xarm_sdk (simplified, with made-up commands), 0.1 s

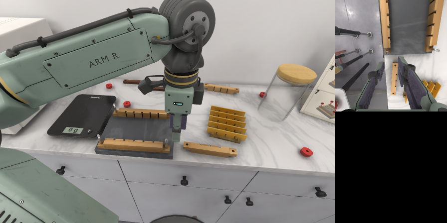R 504 28 105, -1 0 -100, 100 2 -1, 33. Base. Head 9 43. Camera 238 13 413, 73 11 -68, 15 -99 0
arm.set_servo_cartesian([504.2, 27.8, 104.6, -179.7, -0.3, 91.0])
arm.set_gripper_position(230)
base.move(0.0, 0.0, 0.0)
head.move(8.5, 42.8)

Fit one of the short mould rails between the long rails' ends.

arm.set_servo_cartesian([511.7, -28.8, 101.5, -180.2, 0.1, 89.5])
base.move(-0.1, 0.1, 0.0)
